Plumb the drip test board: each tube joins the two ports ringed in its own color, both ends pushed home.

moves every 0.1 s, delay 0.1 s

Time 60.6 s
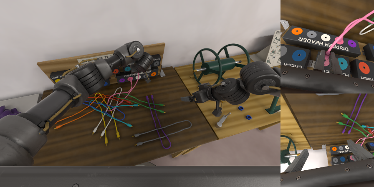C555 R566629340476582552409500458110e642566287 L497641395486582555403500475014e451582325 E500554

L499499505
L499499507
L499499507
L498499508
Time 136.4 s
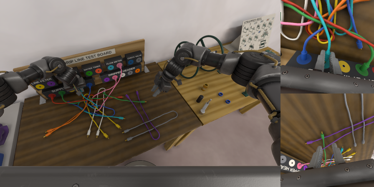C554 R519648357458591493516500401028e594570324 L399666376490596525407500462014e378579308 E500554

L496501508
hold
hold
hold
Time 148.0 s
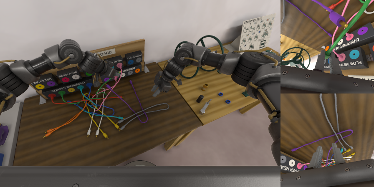C555 R519648356458591493516500401028e595570324 L462628377534580550418500557014e383574313 E500554

L464501496501479500500
L469503499501479500500e493497495
L472504500500479500500e497496499
L472503500500479500500
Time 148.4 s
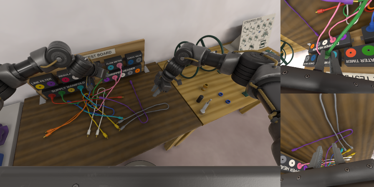C555 R519648356458591493516500401028e594570324 L448628376519579558405500532014e378573310 E500554

L473504500501479500500
L473504500501478500500e501496503
L473505500501478500500e504487507
L473504500500479500500e505480509
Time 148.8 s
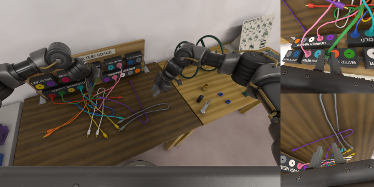C555 R519648356458591493516500401028e594570324 L439629376505579561400500507014e378573310 E500554

L473504500500479501500e508476512
L473505502500479500500e510477511
L474509504501479500500e512479512
L478516509500483500500e512492509
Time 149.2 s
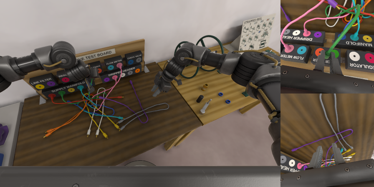C555 R519649356458591493516500401028e594570324 L427632376485578560403500476014e381563315 E500554

L484521513500488500500
L491520513500494500500
L495516509e502515498
L498508505
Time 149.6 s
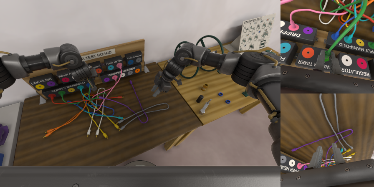C555 R519649356458591493516500401028e594570323 L422638380477578558407500462014e384565316 E500554

L499503501
hold
hold
hold
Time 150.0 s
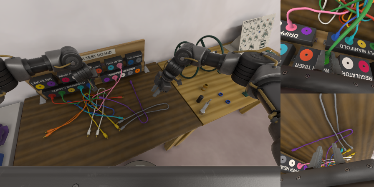C555 R519649356458591493516500401028e594570324 L421640382477578558407500462014e384567316 E500554

L499501504
L498502508
L497501509
L497500508
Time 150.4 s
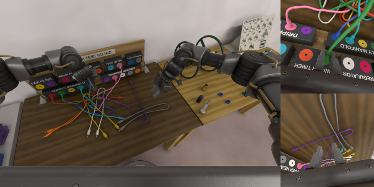C555 R519649356458591493516500401028e594570324 L420641384477578558407500462014e384568316 E500554

L497499508
L497500509
L497500506
hold
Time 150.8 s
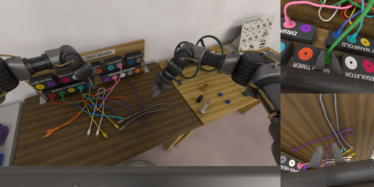C555 R519649356458591493516500401028e594570324 L419641387477578558407500463014e384568316 E500554

hold
L497500506
L496500510501499501500
L495500512502499501500
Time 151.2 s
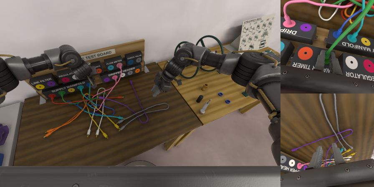C554 R519648357458591493516500401028e594570324 L419641388477578558407500463014e384568317 E500554

L494501514
L494501514503500501500
hold
L495500510
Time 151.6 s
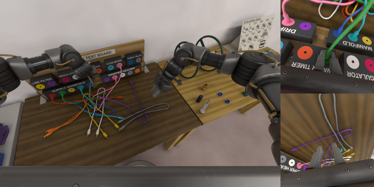C554 R519648357458591494516500401028e594570325 L418641390476578558407500463014e385568317 E500554

hold
hold
L498500504
L500500499
L501500498
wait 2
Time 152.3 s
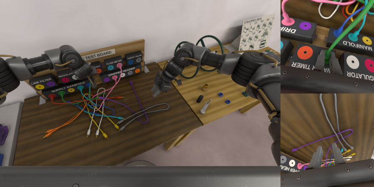C555 R519649356458591493516500401028e594570323 L419641388476577559407500462014e385568315 E500554

R501492499 L501499499500500500514
R501485500 L501498498
R500479500 L503492493
R500479500 L505485488500502500500
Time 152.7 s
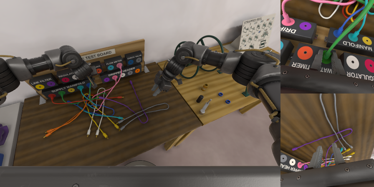C555 R520646356458591493516500401028e595568323 L419641388476577559407500462028e384568316 E500554

R500482499 L509480480500507500500e488489495
R500487499 L511480474500513500500e481488489
L512483472500516500500e477488486
L511486475500517500500
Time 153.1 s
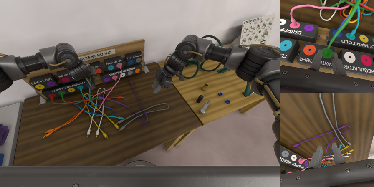C555 R519639356458591493516500401028e596565324 L422634381481577561405500470028e380565314 E500554

L510490479500515500500
R500500500 L508492484500512500500
L506495488500509500500
L504496492500506500500
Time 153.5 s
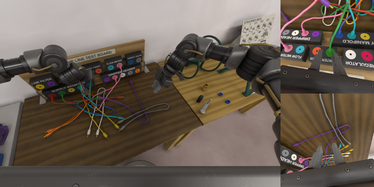C555 R519639356458591493516500401028e596564324 L426629372494577564400500491028e372562308 E500554

hold
L501499499
hold
hold
B501500504
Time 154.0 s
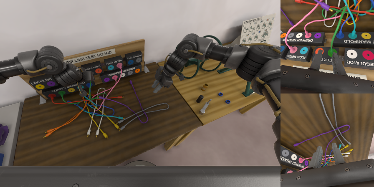C555 R519639356458591493516500401028e596564324 L427629371497577564400500495028e371562307 E500554

B505500516
B511500533
R498500501 L498501500 B516501550
R496501503 L496502501 B520501562
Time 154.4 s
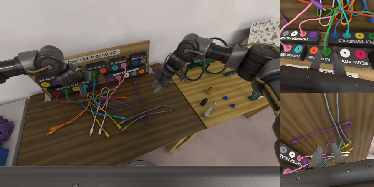C554 R519639356458591493516500401028e595564325 L426628371496576564400500495028e370562308 E500554

B522501570
B523502572
L500499499 B522502571
R500499498 B520501563
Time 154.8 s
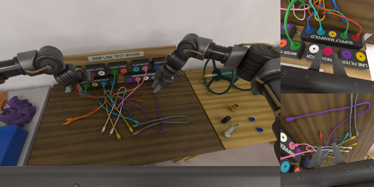C555 R519639356458591493516500401028e598564320 L426629370496577564400500495028e373562309 E500554

B516501549
B512501537
R502500499 L502499499 B506500520
L503499499
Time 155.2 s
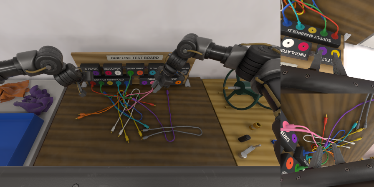C555 R519639356459591493516500401028e596564324 L426629370497577564400500495028e371562306 E500554

R503499498
hold
hold
hold
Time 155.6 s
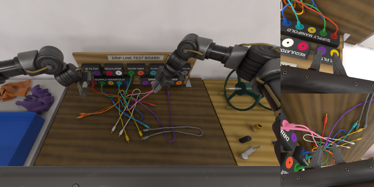C555 R519639356458591493516500401028e595564324 L427629371496576564400500495028e371562307 E500554

hold
R500500500
hold
L501499500
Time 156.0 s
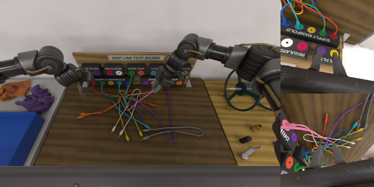C555 R519639356458591493516500401028e596564324 L427629371497577564400500495028e371562307 E500554

hold
hold
R497500500500502501500
R494500499500506503500 L500500499
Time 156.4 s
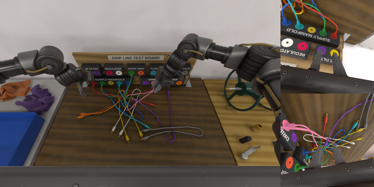C555 R519639356458591493516500401028e596564324 L427629371497577564400500495028e371562307 E500554

R489500498500511505500
R485499497499515507500
R481499496500518509500
R480500497500519509500
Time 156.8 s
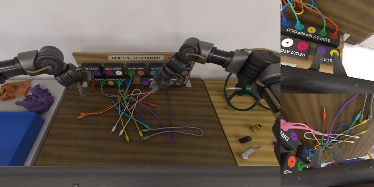C555 R514639355450587501498500400028e599570322 L427629371497577564400500495028e371562307 E500554

R480501497501519509500
R480501497502518509500
R481502496502518509500
R481503496503519509500
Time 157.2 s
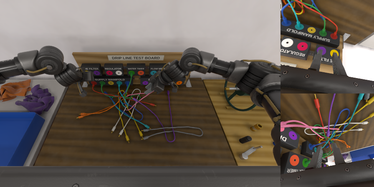C555 R506639354442580516473500404028e602578318 L427629371497577564400500495028e371562307 E500554

R480508497503519509500
R478514498504518509500
R480521500503514507500
R484527502502508504500e489525492
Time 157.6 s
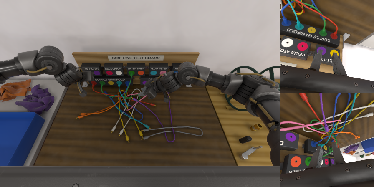C555 R499643354440573532453500412028e602587315 L427629371497577564400500495028e371562307 E500554

R489527504
R494522503501501500500
R497513502
hold
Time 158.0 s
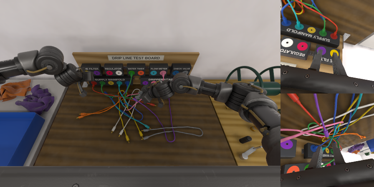C555 R495652355440572536449500414028e598596312 L427629371497577564400500495028e371562307 E500554

hold
hold
R495511502501499502494
R491523505501497503500
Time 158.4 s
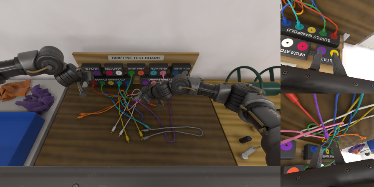C555 R495653355440572536449500414028e597596312 L427629371497577564400500495028e371562307 E500554

R490532504501497503500
R492529505502498502500
R494524501
R497517501
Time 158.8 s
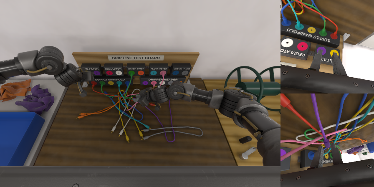C555 R491665357436569535452500412022e593603309 L427629371497577564400500495028e371562307 E500554

R499509500
hold
hold
R500500500500500500478
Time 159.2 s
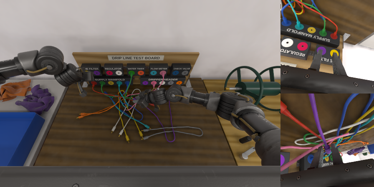C555 R491667357436569535452500412022e592605308 L427629371497577564400500495028e371562307 E500554

hold
hold
hold
hold
hold
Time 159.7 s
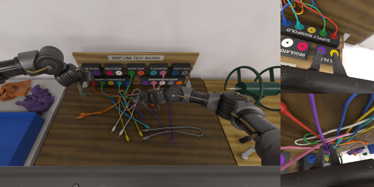C555 R491667357436569535452500412014e592605308 L427629371497577564400500495028e371562307 E500554

R506492496 L506500499500504500500
R514484493499501500500e518489501 L513501499499509500500
R528476489499502498500 L522502498498515500500
R539474486498504496500 L529502497498518500500
R547475484497506495500 L533503496498521500500
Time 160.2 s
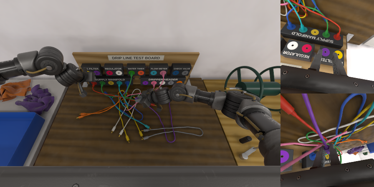C555 R498661354438570536450500413014e602600307 L432629370505578563400500508028e371563306 E500554

R550478485496508494500 L534503496498522500500
R553483486496509495500 L533504496498522500500
R554488488496510495500e537479487 L532504496498522501500
R556493489496510496500e538481482 L532504496498522501500
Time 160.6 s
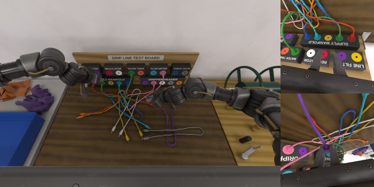C555 R514653349446575538443500418014e613594304 L443631369520579558405500532028e372565307 E500554

R556496491497511496500e536483479 L532502496498521501500
R556499491497511497500e536486474 L533503496498521501500
R556500491498512498500e535486472 L532503495498521501500
R557500492498512498500 L533504495498522501500e516498513
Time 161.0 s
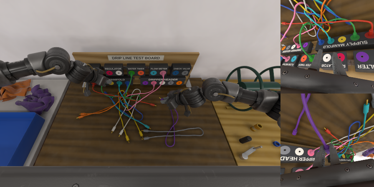C555 R535652345455579542432500427014e627588296 L456632367534581548418500558028e375566310 E500554

R555501492498512498500 L532503495498522501500
R547500493498510498500 L532503496498522502500
R539501494498508498500 L532503496498522502500
R528500496499506499500 L532503496499521502500
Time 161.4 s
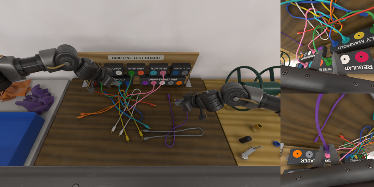C555 R556652342464581546421500438014e639582285 L468633365544583534439500579028e382565315 E500554

R518500498499504500500 L531504495499521502500
R509500499 L531504495499521502500
L531504495499522502500
L531503495499521502500
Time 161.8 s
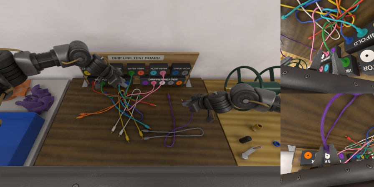C555 R564652341467582547418500443014e643580280 L480635364550585520464500593028e393565321 E500554

L531503495499521502500e535492515
L531503495500521502500e537489515
L531504495500522502500e541492514
L531504495500522502500e543493512
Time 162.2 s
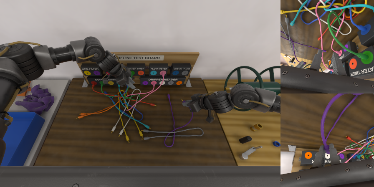C555 R565652341467582547418500443014e643580280 L494636361551586503495500600028e410562328 E500554

L532506495500521503500
R500500499 L533516494501520503500
L535528493501518502500
L530543492500512501500
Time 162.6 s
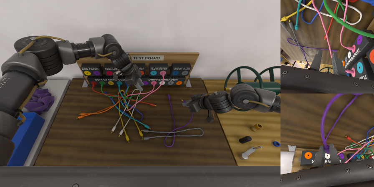C555 R565652340467582547418500443014e643580279 L506641359546588489523500597028e429562331 E500554

L525551493500506501500
L516549494500502500500
L512541496
L507529497
